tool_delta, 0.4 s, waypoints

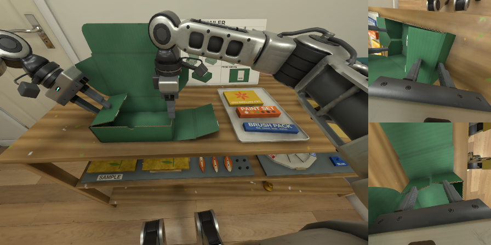R -40 260 323, -1 100 1, 3 1 -100, 64. L -269 256 313, 57 82 3, -82 57 -2, 42. Base. Head -8 46. Camera 1143, 0 72 70, 100 0 0

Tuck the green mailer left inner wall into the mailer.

R501501516498501500503 L500500506480492501501 B500500500
